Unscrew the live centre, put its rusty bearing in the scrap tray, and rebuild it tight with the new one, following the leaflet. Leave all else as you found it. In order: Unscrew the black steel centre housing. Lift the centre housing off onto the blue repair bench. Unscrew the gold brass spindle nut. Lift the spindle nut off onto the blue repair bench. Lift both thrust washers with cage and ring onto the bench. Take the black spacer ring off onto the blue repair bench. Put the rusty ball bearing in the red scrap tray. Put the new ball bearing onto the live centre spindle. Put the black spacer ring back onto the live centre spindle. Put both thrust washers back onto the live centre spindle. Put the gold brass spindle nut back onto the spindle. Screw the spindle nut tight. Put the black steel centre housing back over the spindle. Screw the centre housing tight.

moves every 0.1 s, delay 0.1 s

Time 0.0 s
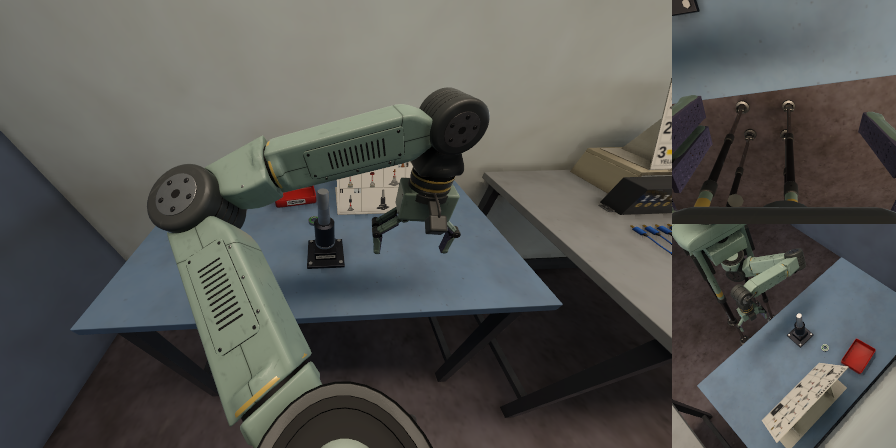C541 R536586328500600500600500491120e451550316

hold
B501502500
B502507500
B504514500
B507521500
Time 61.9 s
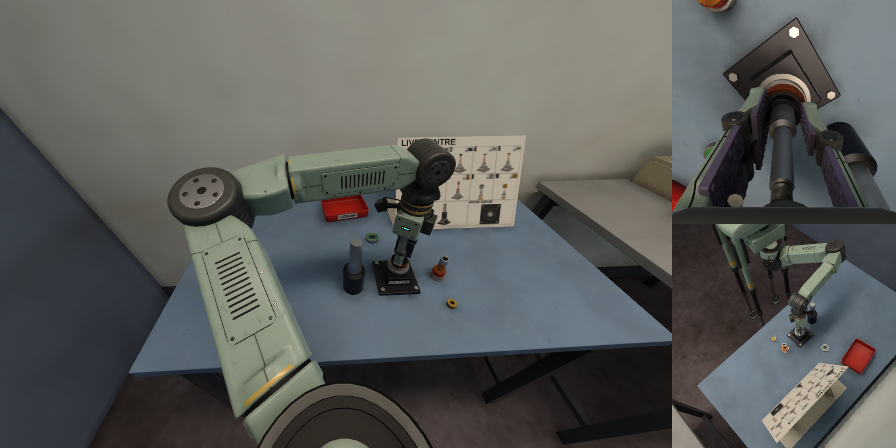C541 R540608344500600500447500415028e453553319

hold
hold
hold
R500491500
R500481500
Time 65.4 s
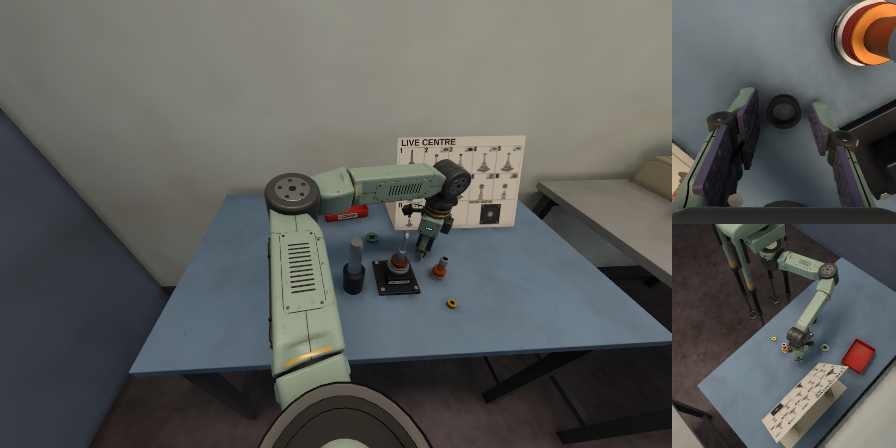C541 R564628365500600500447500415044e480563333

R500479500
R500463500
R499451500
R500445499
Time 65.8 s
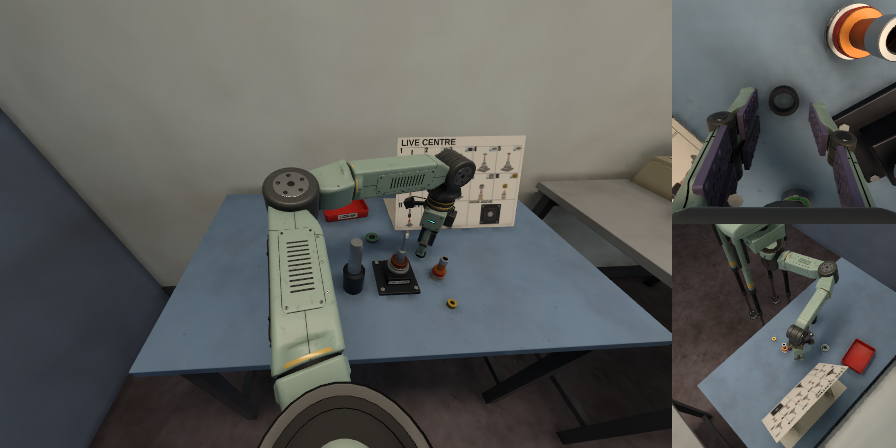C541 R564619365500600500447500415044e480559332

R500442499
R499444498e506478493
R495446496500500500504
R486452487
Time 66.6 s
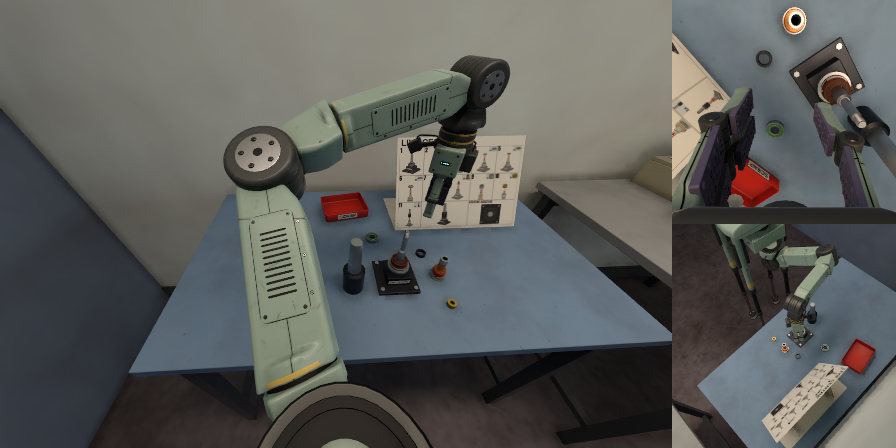C541 R554579356501600501447501415052e473540323

R467529470e460515487
R480544482e472523496
R491552492
R497552497
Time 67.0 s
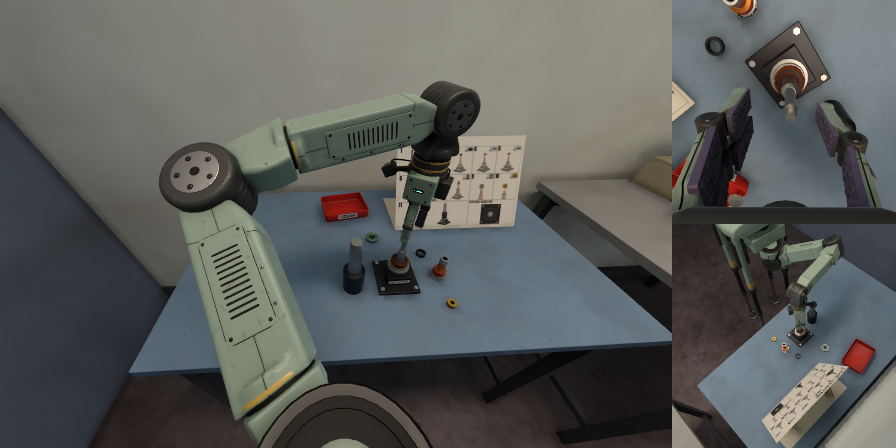C541 R541589345500600501447501415056e456545317

R499544499
R500531499
R500518500
R500508500
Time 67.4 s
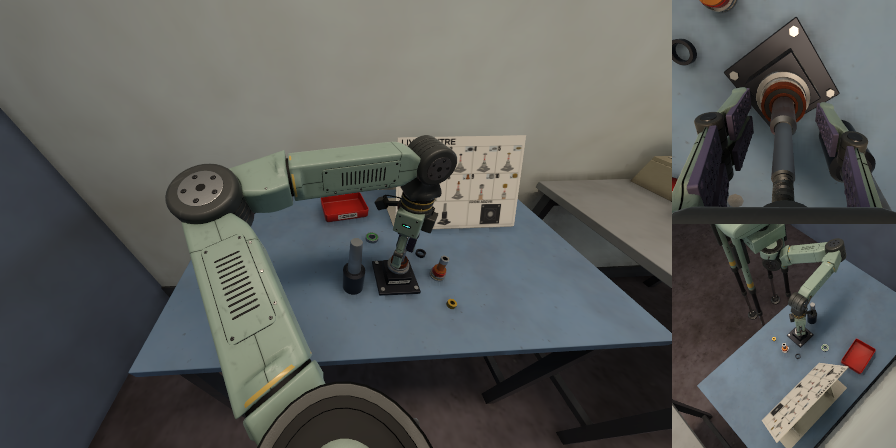C541 R540607344500600500447500415056e454552319

hold
R500500500
R500500500500500500460
R500500500500500500460
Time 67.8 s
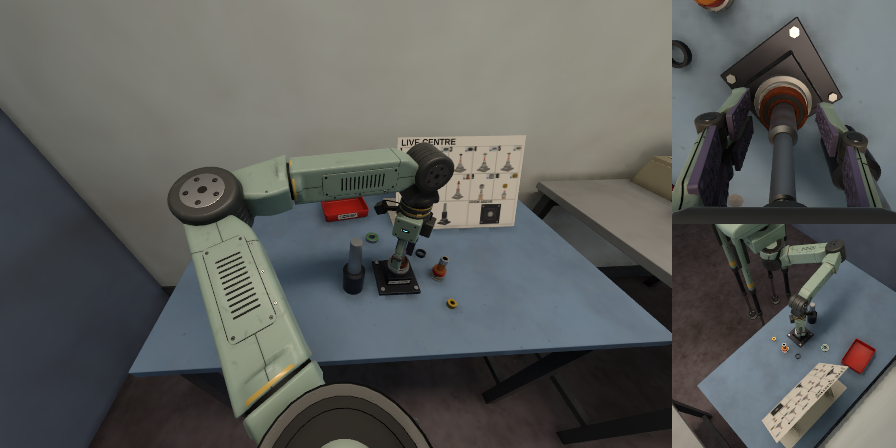C541 R540610344500600500447500415056e453553319

R500500500500500500460
R500500500500500500460
R500500500500500500460
R500500500500500500490
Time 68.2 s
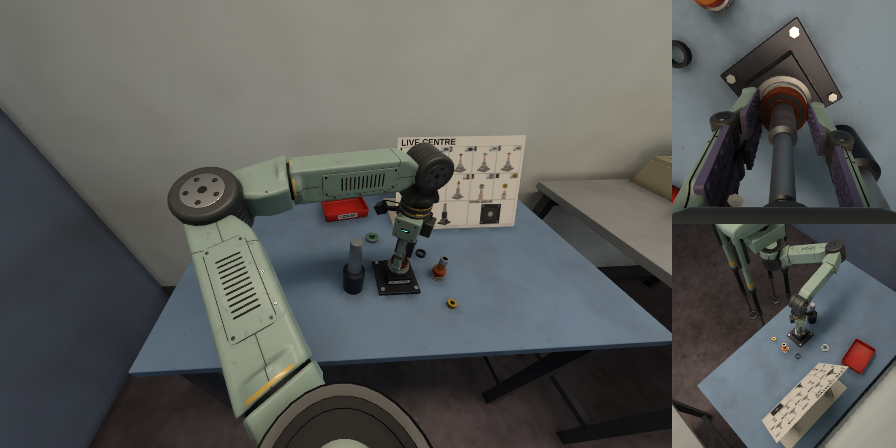C541 R540610344500600500447500415041e453553319

R500500500500500500490
R500500500500500500490
hold
hold
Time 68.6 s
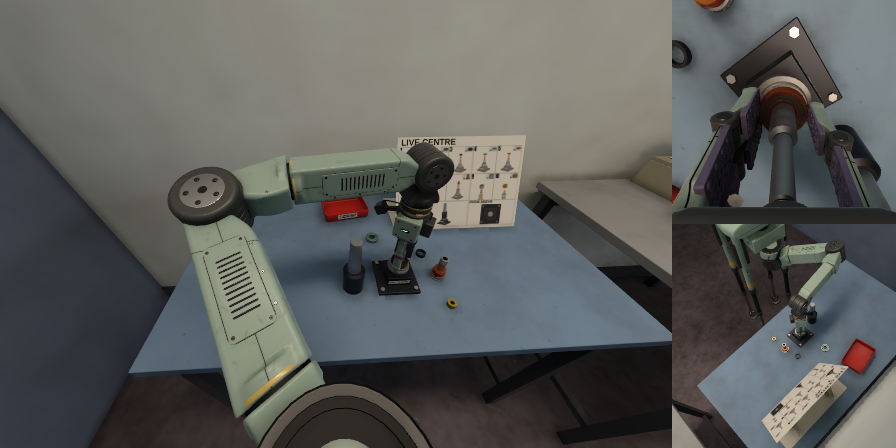C541 R540610344500600500447500415040e453553319

hold
hold
R500491500
R500481500
R500473500
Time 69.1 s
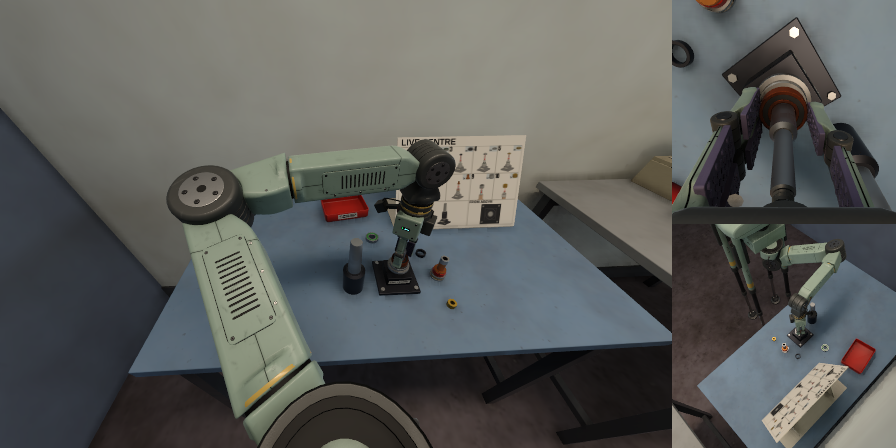C541 R540608344500600500447500415040e453552319

R500467500e502489497
R500465500
R500465500500500500500
R500466500
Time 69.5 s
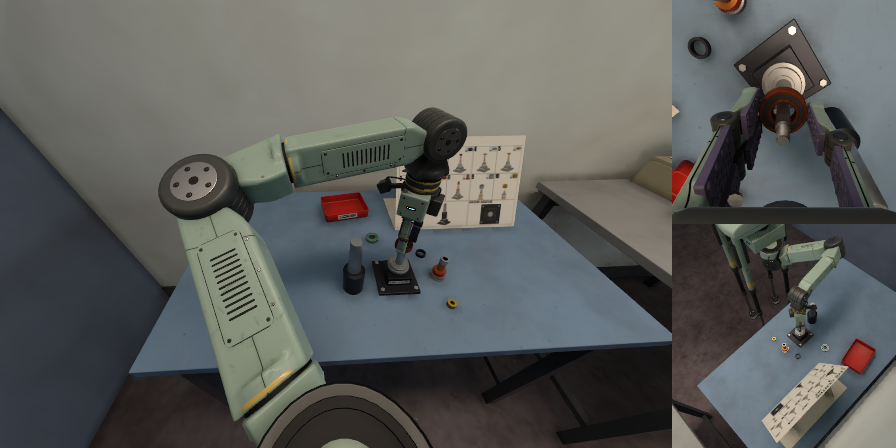C541 R540594344500600500447500415040e455547318

R500467501
R498475506500501500500
R494487514500503500500
R488501527500504500500
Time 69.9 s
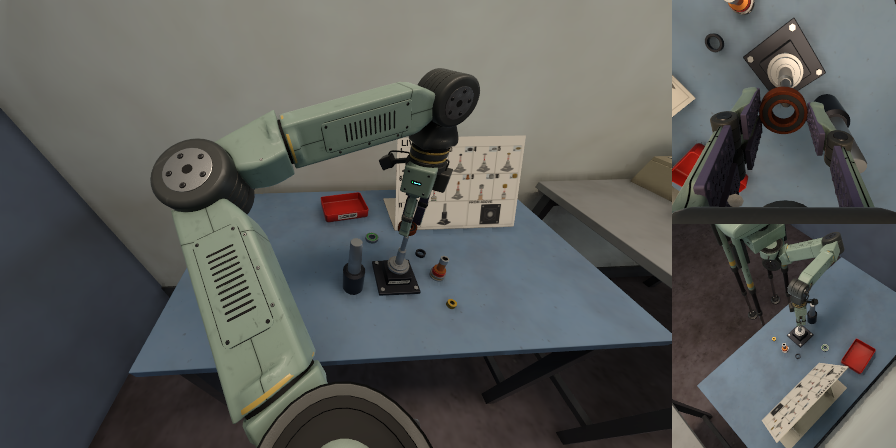C541 R540582345500600500447500415040e456542316

R482513538500505500500
R479520545500506500500e497521509
R478522548501506500500e499522510
R478522549501506500500
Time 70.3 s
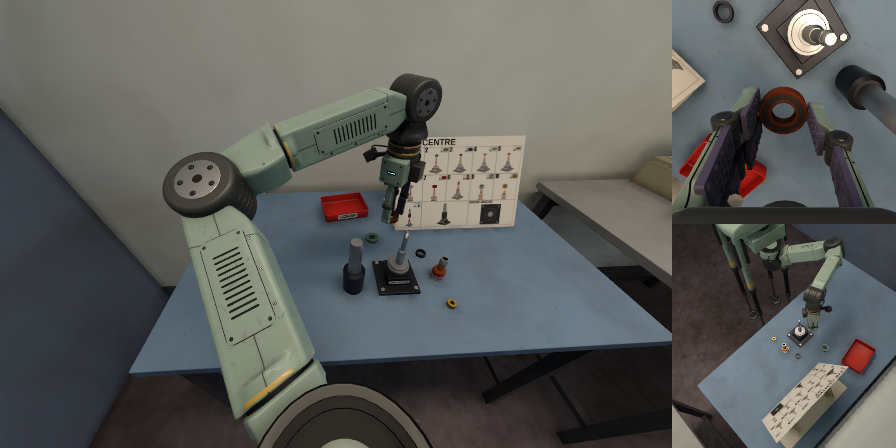C541 R532587362501600499440500420040e456547318

R477522549501506500500
R478521548501506501500
R478522549501506501500
R478521548502506500500
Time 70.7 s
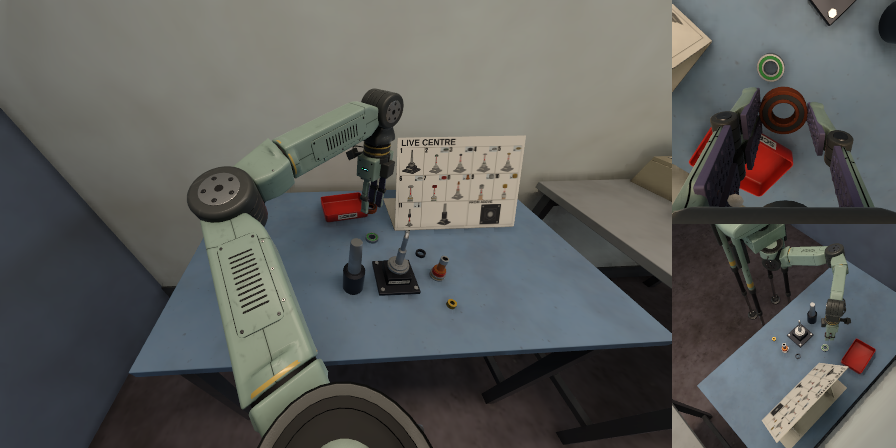C541 R523596383500600499433499426040e458554322

R478521548502506500500
R478521548501506500500
R478521549501506500500
R478521549502506501500
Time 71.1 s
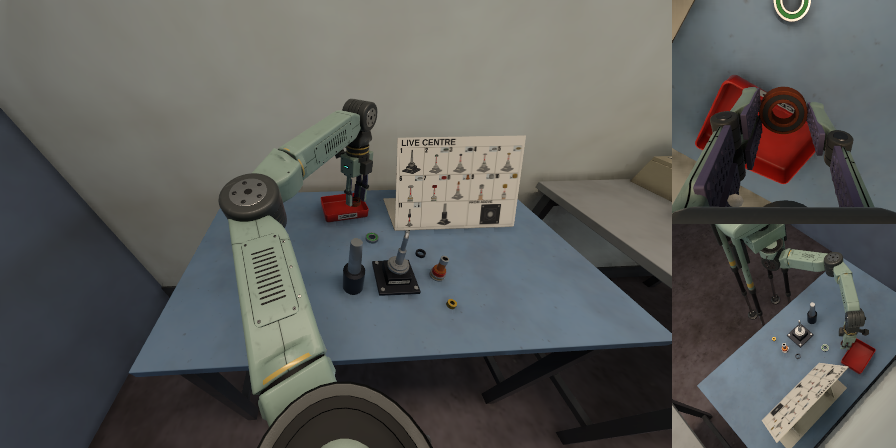C541 R513605403501600498427499432040e465560328

R480520545502506501500
R486516532502504501500
R492511519502503501500
R497505509
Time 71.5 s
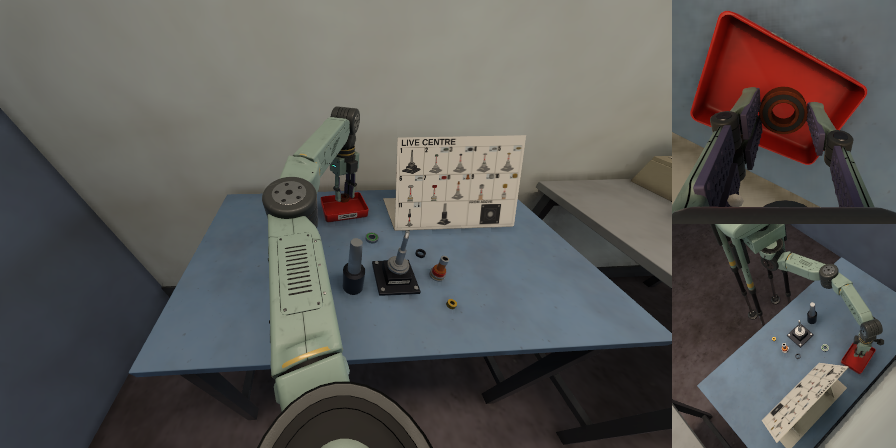C541 R506613419500600499422500437040e479565334

R499501503
hold
hold
R500507500
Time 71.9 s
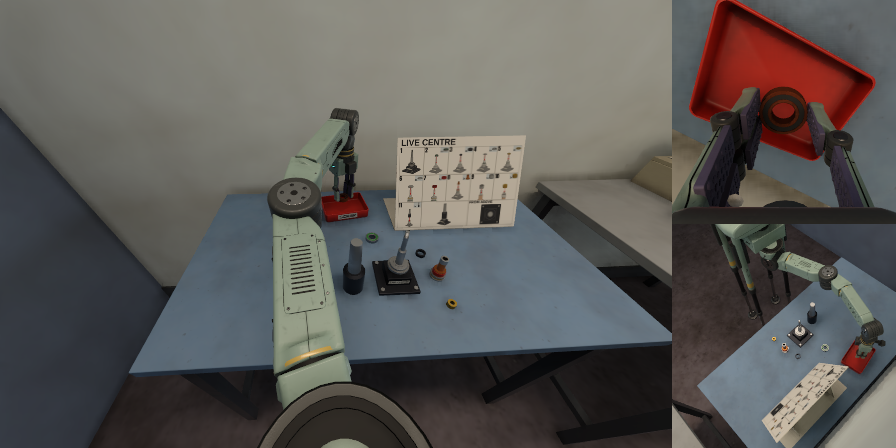C541 R506614420500600500421500438040e481566334

R500515500
R500524500
R501527500
R501521500
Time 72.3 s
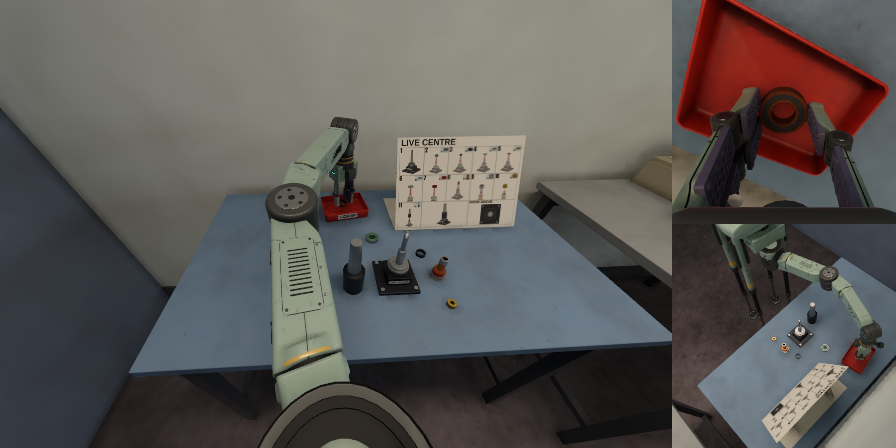C541 R506620420500600500421500438040e479569334

R500513500
R499505500
R500502500500500500516
R500501500
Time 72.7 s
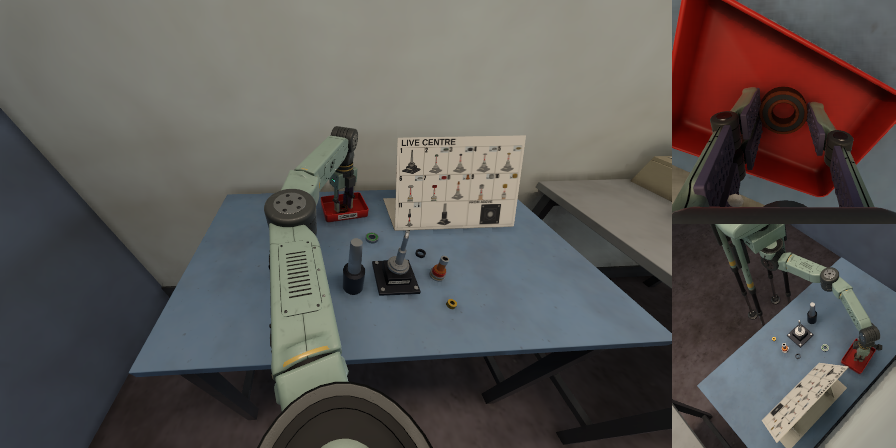C541 R506626420500600500421500438040e478572334

hold
hold
hold
hold
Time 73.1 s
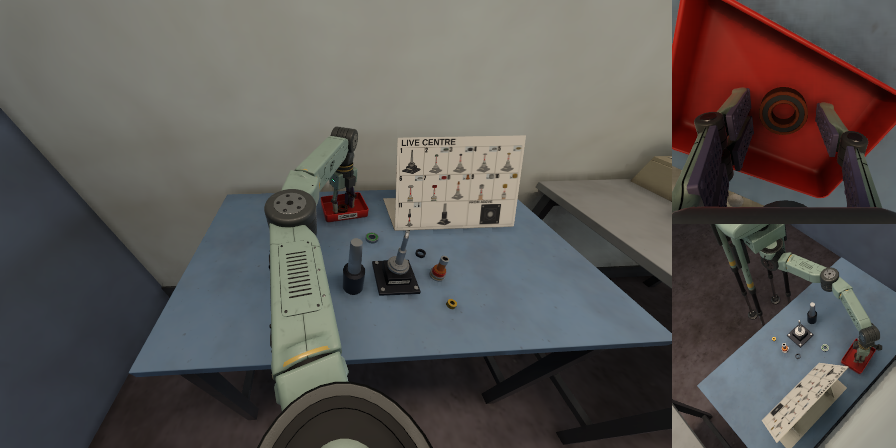C541 R506626420500600500421500438056e478572334

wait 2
R500492500500499500500
R501482499500498500500
R503469495500495499500
R507462489500492499500
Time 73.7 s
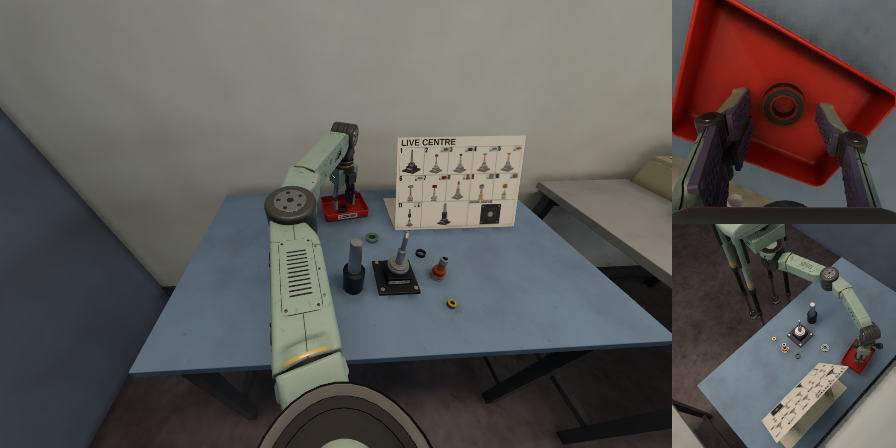C541 R506621420500600500423500437056e478570334

R514468476500490500500
R520483465499489501500
R523499459499490500500
R525510458499491499500
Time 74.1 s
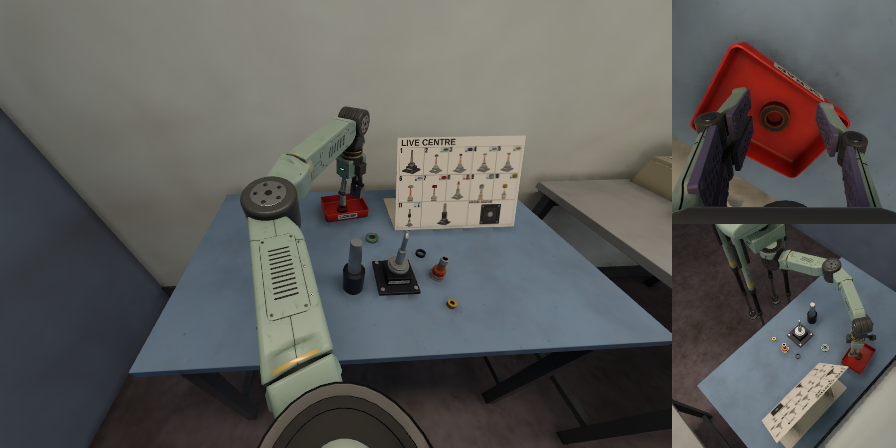C541 R511611411500600501431500427056e471563331

R525517458499492499500e477510492
R525518459499492500500
R523518461499493500500
R521516464499494499500
